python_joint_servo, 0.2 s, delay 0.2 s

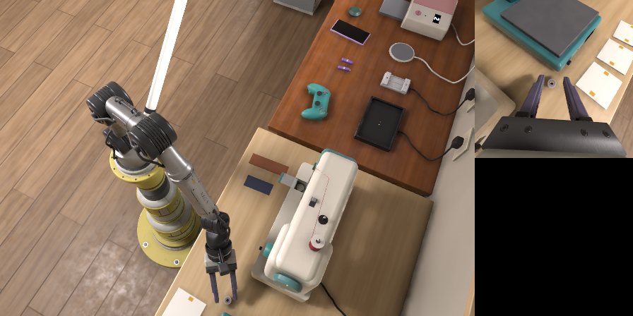R joints 17 9 53 91 -108 27 -40, 441 -244 49, 39 -57 -72, -83 -56 0, 39. Camera 524 -312 1145, -20 38 -90, 89 45 -1
arm.servo_j([0.302, 0.152, 0.921, 1.586, -1.890, 0.467, -0.695])
arm.gripper.move(0.039)

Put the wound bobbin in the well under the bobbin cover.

arm.servo_j([0.304, 0.164, 0.939, 1.564, -1.908, 0.469, -0.678])
arm.gripper.move(0.032)
